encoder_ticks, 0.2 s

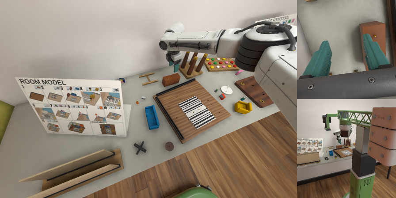R joints 37 84 -108 65 82 -77 -59, 972 -178 92, 1 -20 -98, -100 -1 0, 57. Torso joints 412. Base. Head -20 57. Camera 508 171 559, 51 -18 -84, -34 -94 0
2474,3007,820,2793,2977,1174,1375,57,412,0,0,2048,1820,2701

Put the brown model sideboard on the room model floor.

2514,3013,836,2863,2985,1170,1397,57,412,0,0,2048,1820,2701
